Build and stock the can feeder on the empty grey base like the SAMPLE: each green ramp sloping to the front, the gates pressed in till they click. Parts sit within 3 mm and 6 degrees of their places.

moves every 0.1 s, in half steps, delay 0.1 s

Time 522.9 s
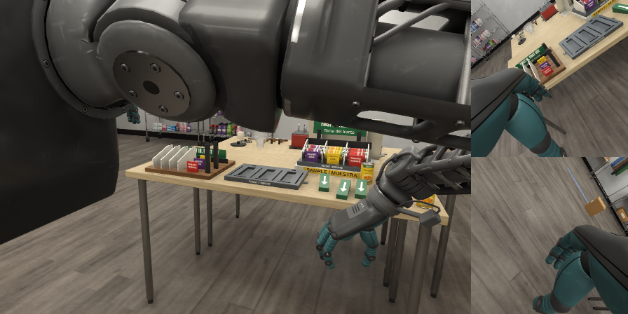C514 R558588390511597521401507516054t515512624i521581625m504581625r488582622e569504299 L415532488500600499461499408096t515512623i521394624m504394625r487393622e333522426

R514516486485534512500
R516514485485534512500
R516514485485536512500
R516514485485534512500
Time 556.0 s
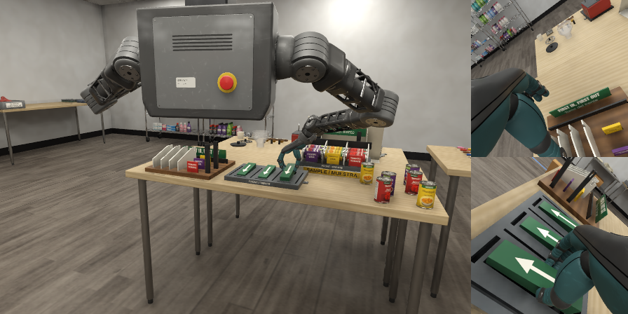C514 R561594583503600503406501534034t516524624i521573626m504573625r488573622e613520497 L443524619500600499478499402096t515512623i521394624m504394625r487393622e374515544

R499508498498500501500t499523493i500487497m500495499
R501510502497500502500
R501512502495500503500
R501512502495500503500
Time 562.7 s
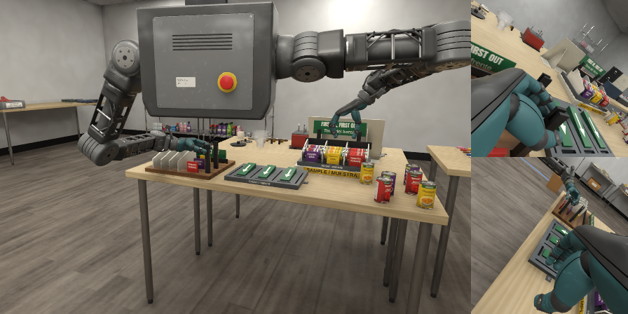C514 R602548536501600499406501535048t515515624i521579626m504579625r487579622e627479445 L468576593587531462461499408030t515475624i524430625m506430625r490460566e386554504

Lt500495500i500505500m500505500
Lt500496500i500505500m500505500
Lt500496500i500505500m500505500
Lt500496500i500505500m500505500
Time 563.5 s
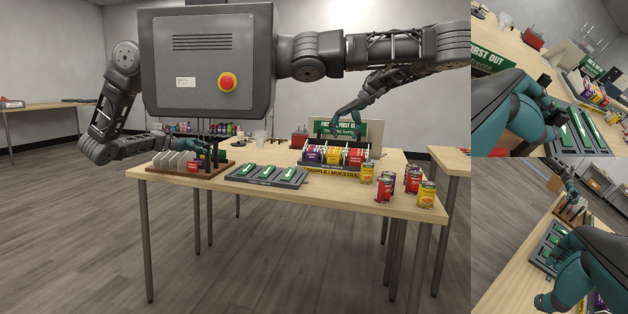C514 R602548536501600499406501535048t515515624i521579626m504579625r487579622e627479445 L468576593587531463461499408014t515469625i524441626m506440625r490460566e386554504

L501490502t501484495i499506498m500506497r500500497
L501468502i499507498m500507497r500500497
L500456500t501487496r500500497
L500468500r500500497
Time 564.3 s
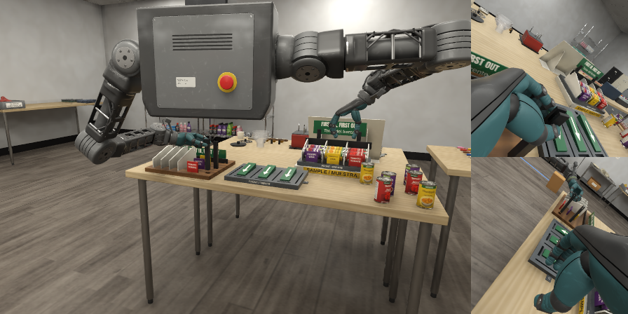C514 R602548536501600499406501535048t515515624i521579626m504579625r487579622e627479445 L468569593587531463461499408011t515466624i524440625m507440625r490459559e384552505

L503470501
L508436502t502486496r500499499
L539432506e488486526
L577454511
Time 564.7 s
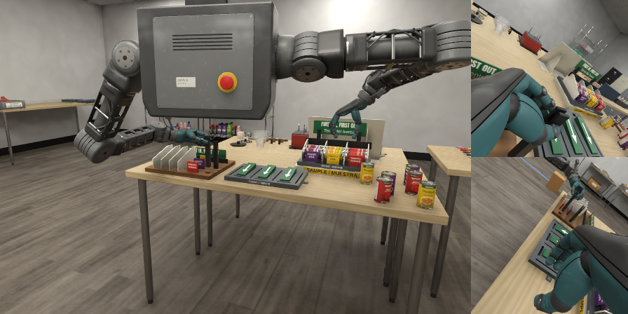C514 R602548536501600499406501535048t515515624i521579626m504579625r487579622e627479445 L469564593587531463461499408011t515466624i524440625m507440625r490458557e383551506

L609480512
L619494513
L619504513500498500500
L617506514
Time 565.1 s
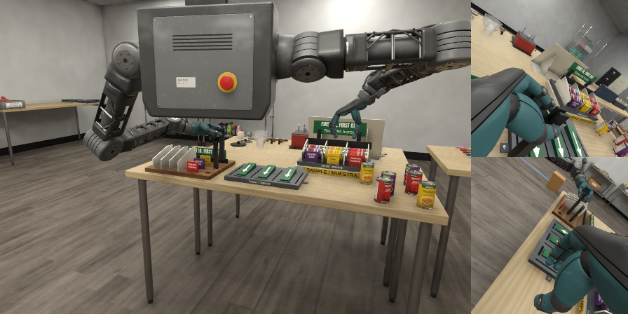C514 R602548536501600499406501535048t515515624i521579626m504579625r487579622e627479445 L487558595587531462461499408011t515466624i524440625m507440625r490458556e389552514

L617504514
L617504514
L616504512
L614506513498498501500
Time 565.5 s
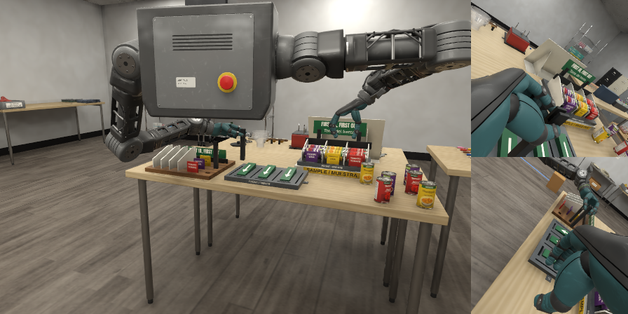C514 R602548536501600499406501535048t515515624i521579626m504579625r487579622e627479445 L511559598588531463461499408011t515466624i524440625m507440625r490458556e404555523

L616506515
L617504514e584488540
L619504513e571472553
L614504513500498500500e567462557
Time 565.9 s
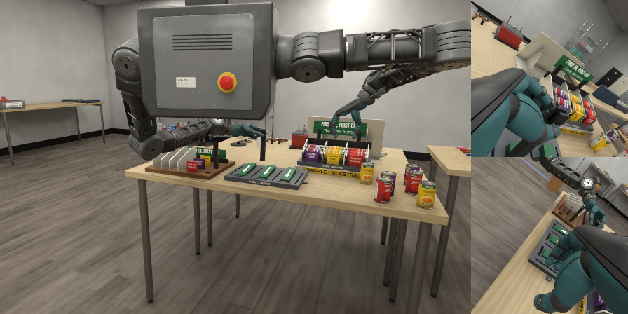C514 R602548536501600499406501535048t515515624i521579626m504579625r487579622e627479445 L534560600588531463461498408011t515466624i524440625m507440625r490458556e421555530

L614506516e580464544
L613508514e598468528
L602524509e597472515
L581542508e580468511
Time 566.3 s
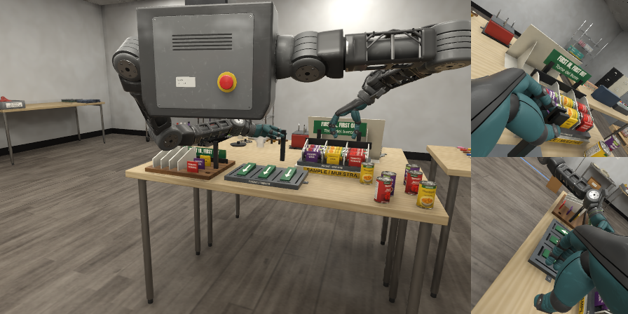C514 R602548536501600499406501535048t515515624i521579626m504579625r487579622e627479445 L558561603588530463462498408011t515466624i524440625m507440625r490458556e437548540

L544554506500498500500e552476508
L517550504e527486502
L501536502e509498499
Le503500501
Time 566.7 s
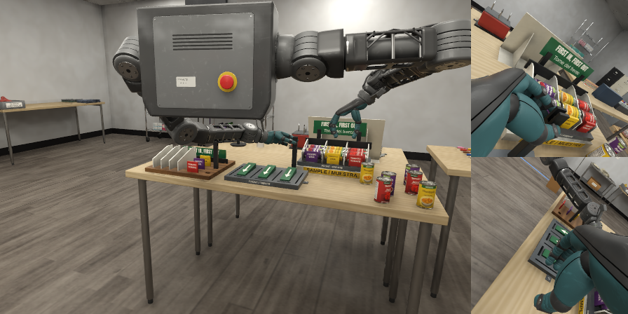C514 R602548536501600499406501535048t515515624i521579626m504579625r487579622e627479445 L569570604588530463462498407011t515466624i524440625m507440625r490458556e449543541

hold
hold
hold
L498502501
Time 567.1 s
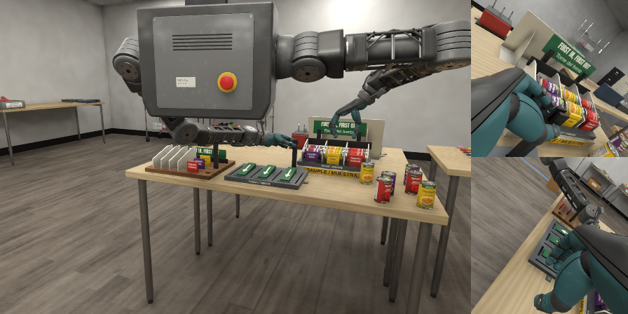C514 R602548536501600499406501535048t515515624i521579626m504579625r487579622e627479445 L569572604588530464462498407011t515466624i524440625m507440625r490458556e450543541

hold
L501504502500502500500
L501508502e505494504
L500512500e504494502
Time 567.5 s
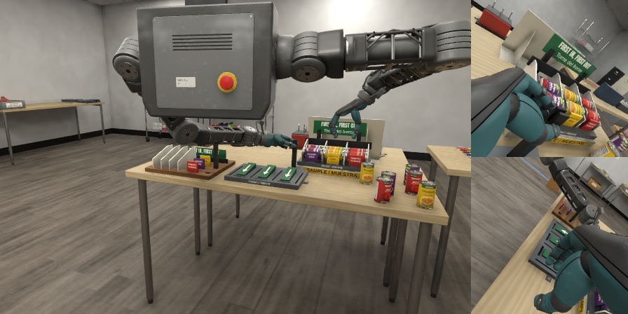C514 R602548536501600499406501535048t515515624i521579626m504579625r487579622e627479445 L569573604588530463462498408011t515466624i524440625m507440625r490458556e451542541

L500514500e503498501
L500512500e506498499
L502512499e506498499
L500510500e504498500
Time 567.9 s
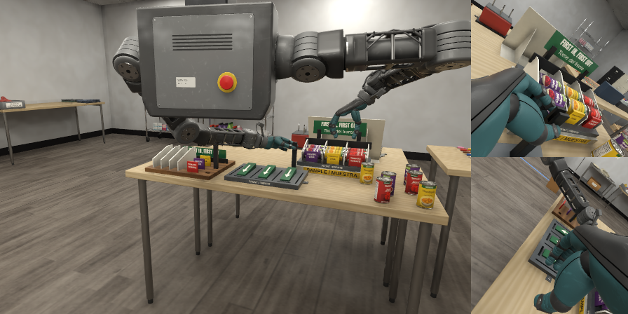C514 R602548536501600499406501535048t515515624i521579626m504579625r487579622e627479445 L569575604588530463462498408011t515466624i524440625m507440625r490458556e451542541

L500510500e504500500
Le503500501
hold
hold
L500500500500500500500
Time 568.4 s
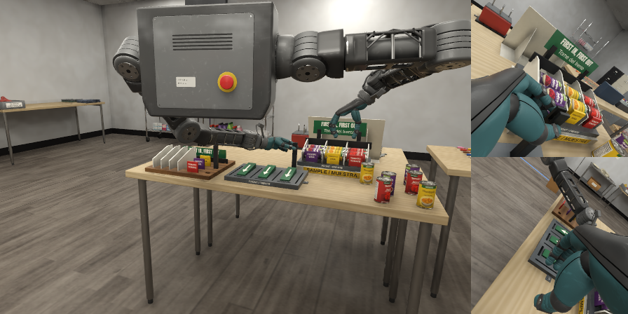C514 R602548536501600499406501535048t515515624i521579626m504579625r487579622e627479445 L569576604588530463461499408011t516466624i524440625m507440625r490458556e452542541

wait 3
Lt501492498i499505499m499504499
Lt500499500i500501500m500501500
Lt500502500i500498500m500498500
Lt500503500i500496500m500497500
hold
hold
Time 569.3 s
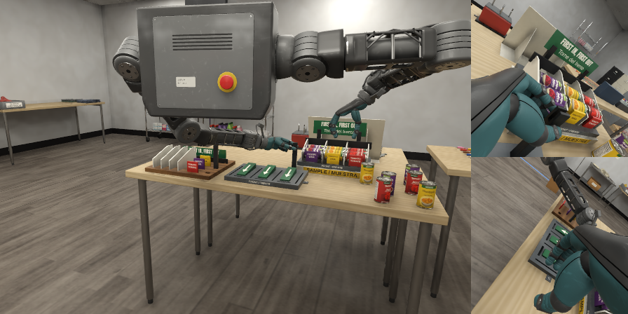C514 R602548536501600499406501535048t515515624i521579626m504579625r487579622e627479445 L569576604588530463461499408018t516470625i524436626m507437625r490458556e452542541

Lr500501504
Lt499500500r500502506
Lt499505500i500496500m500495500r500502506
Lr500501505
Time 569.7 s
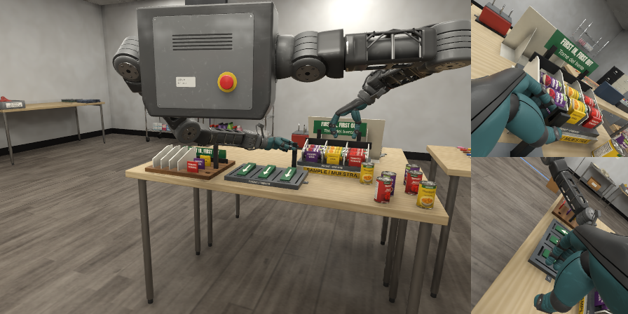C514 R602548536501600499406501535048t515515624i521579626m504579625r487579622e627479445 L569576604588530463461499408019t516470625i524436626m507437625r490459561e452542541

Lr500500504
hold
hold
hold
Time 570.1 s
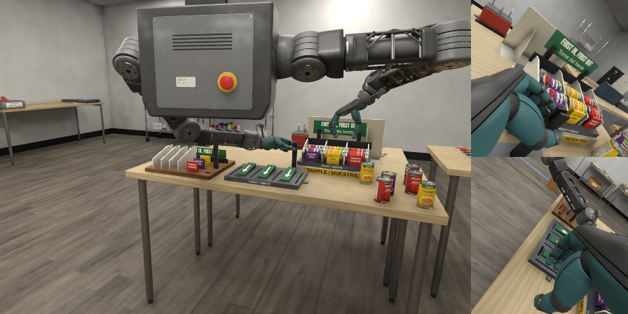C514 R602548536501600499406501535048t515515624i521579626m504579625r487579622e627479445 L569576604588530463461499408028t515475625i524432626m507432625r490460566e452542541

L500486500
L498452501e461486532
L483430503t500501500i499499500m500499500e434478549
L449438506
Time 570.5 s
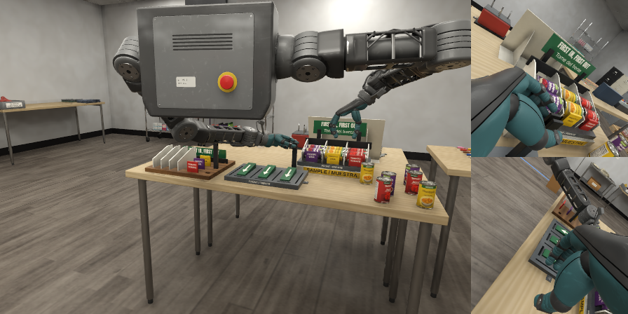C514 R602548536501600499406501535048t515515624i521579626m504579625r487579622e627479445 L568568604588530463462499408028t515475625i524432626m507432625r490460566e445539546

L414464506
L393484506
L383492509
L380494512
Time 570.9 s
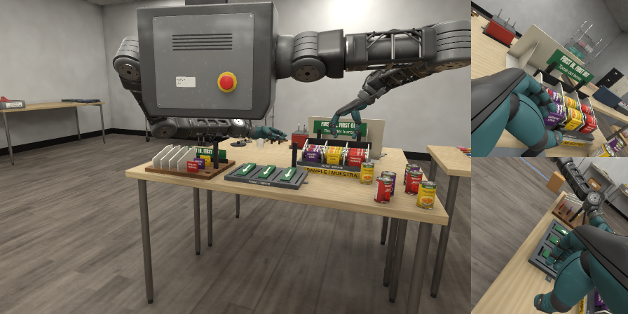C514 R602548536501600499406501535048t515515624i521579626m504579625r487579622e627479445 L549563606588530463462498408030t515476625i523431626m507431626r490460566e424540549

L379494510e400502483
L380494509501502502500e405498479
L380494509e413498474
L381494510e420502467
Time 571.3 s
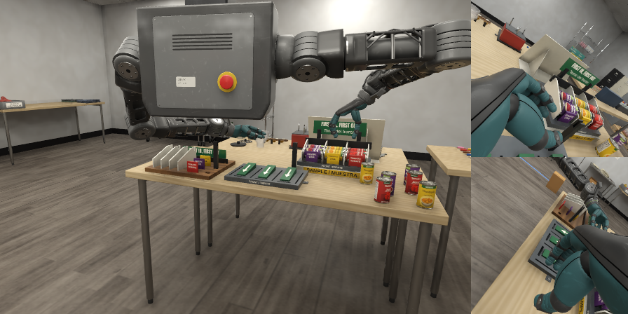C514 R602548536501600499406501535048t515515624i521579626m504579625r487579622e627479445 L528562608588531463462499408030t515476625i523431626m507431626r490460566e409540546

L380496509e424498465
L380496512e428494465
L380496512e434492463
L381496510e438490465
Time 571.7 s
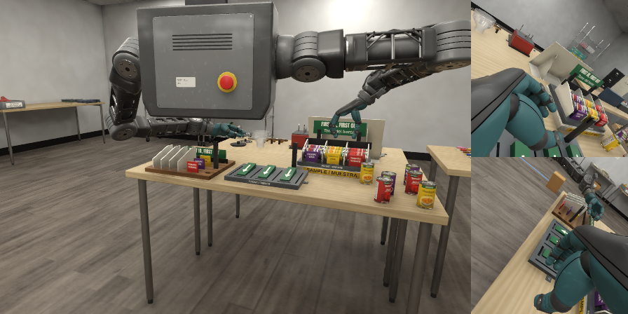C514 R602548536501600499406501535048t515515624i521579626m504579625r487579622e627479445 L501561610588531463461499408030t515476625i523431626m507431626r490460566e390539538

L385496508e444488467
L394496507502500499500e451486471
L413502507
L445518506
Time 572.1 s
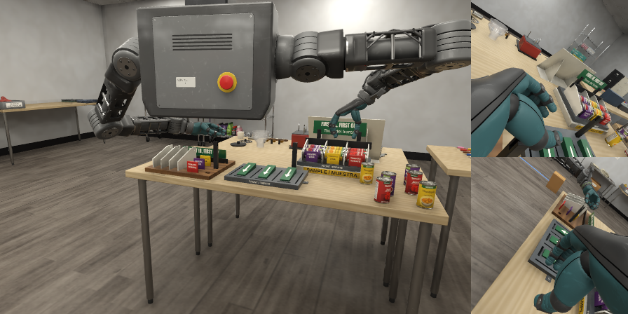C514 R602548536501600499406501535048t515515624i521579626m504579625r487579622e627479445 L479560612588531463462500408030t515476625i523431626m507431626r490460566e380536532

L473524503
L493518500
L500506500
hold
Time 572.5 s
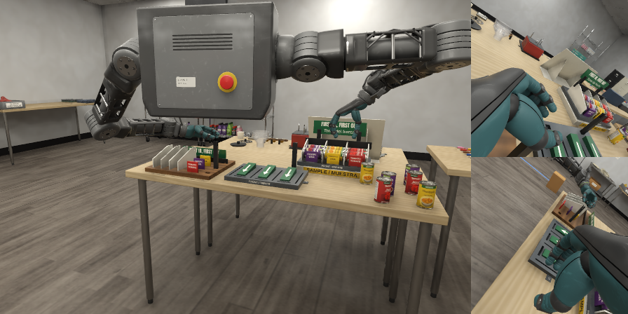C514 R602548536501600499406501535048t515515624i521579626m504579625r487579622e627479445 L476564612588531463461500408030t515476625i523431626m507431626r490460566e380537530

hold
L500524500
L503548501
L503562498
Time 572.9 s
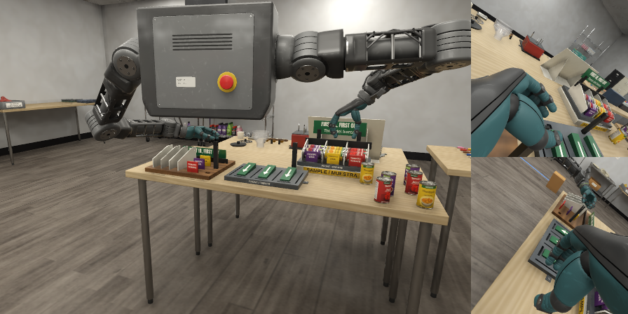C514 R602548536501600499406501535048t515515624i521579626m504579625r487579622e627479445 L476568612588531463461500408030t515476625i523431626m507431626r490460566e382539530

L504556500
L500536500
hold
hold
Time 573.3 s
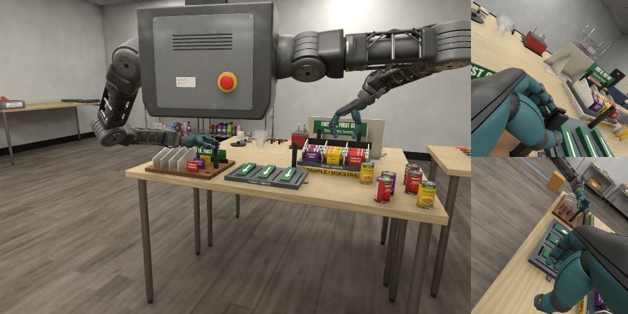C514 R602548536501600499406501535048t515515624i521579626m504579625r487579622e627479445 L476576612588531463461500408030t515476625i523431626m507431626r490460566e386543529

Lt500494500i500507500m500506500
hold
Lt500494500i500507500m500506500
Lt500495500i500507500m500506500
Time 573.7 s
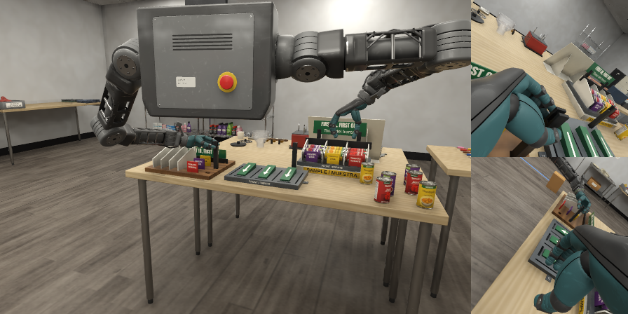C514 R602548536501600499406501535048t515515624i521579626m504579625r487579622e627479445 L476576612588531463461500408019t515471625i523437626m507436626r490460566e386543529

Lt500495500i500507500m500506500
Lt500497500m500506500
Lt500496499i500504499m499502499
Lt501489497i499505498m499503498r500500498
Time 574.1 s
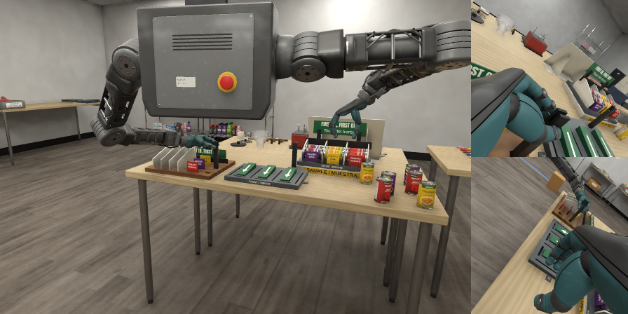C514 R602548536501600499406501535048t515515624i521579626m504579625r487579622e627479445 L476576612588531463461500408013t515470625i524442627m507441626r490460566e386543529

Lt502483495i499507497m499505497r500500497
Lt502483495i498508497m500506497r500500497
L500496500t502484495r500500497
L500476500i498509497r500500497
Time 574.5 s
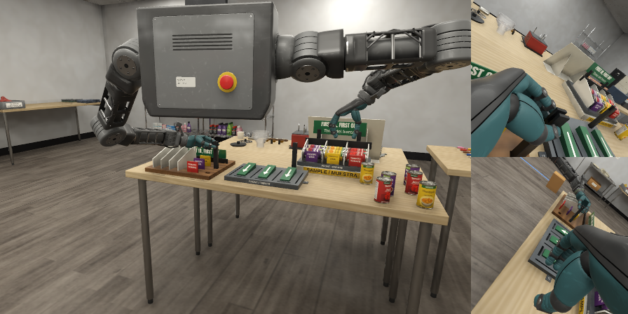C514 R602548536501600499406501535048t515515624i521579626m504579625r487579622e627479445 L476576612588531463461500408011t515468625i524442626m506441626r490460563e386543529

L500458500r500500497
L499462503
L499482503r500499497
L502496499500502500500
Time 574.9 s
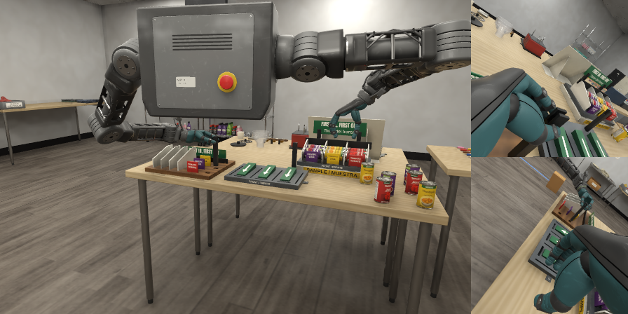C514 R602548536501600499406501535048t515515624i521579626m504579625r487579622e627479445 L476570612588531463461499408011t515467625i524442626m507441626r490460559e383540530

L502500499
Lr500499498
hold
L517496504
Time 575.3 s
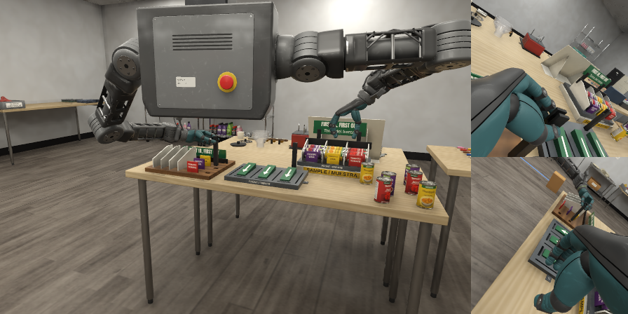C514 R602548536501600499406501535048t515515624i521579626m504579625r487579622e627479445 L476569612587531462461500408011t515467625i524442626m507441626r490458556e383540530

L550490511498498501500e519496523
L583484519e537498536
L600482525498496501500e551500544
L606482526e561500544
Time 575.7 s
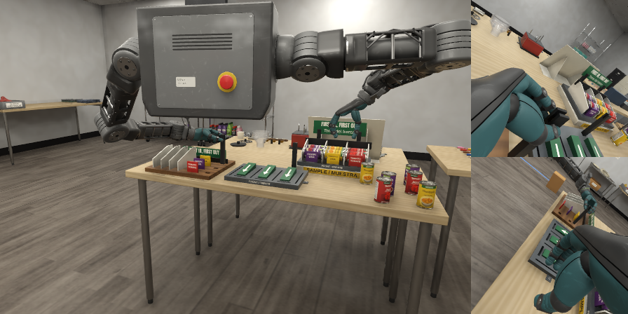C514 R602548536501600499406501535048t515515624i521579626m504579625r487579622e627479445 L490567616588531463462498408011t515467625i524442626m507441625r490458556e390540536

L607480525500496500500e566496546
L609480526500496500500e571494545
L609482526e574492543
L596496522498498501500
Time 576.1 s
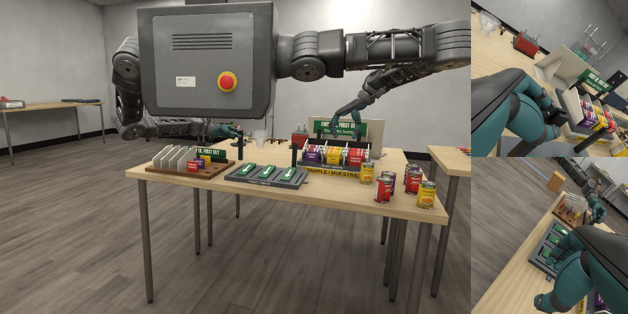C514 R602548536501600499406501535048t515515624i521579626m504579625r487579622e627479445 L509564620588531465463498407011t515467625i524442626m507441625r490458556e400540543

L577520518498498501500
L549542510
L522548505500498500500
L506536501
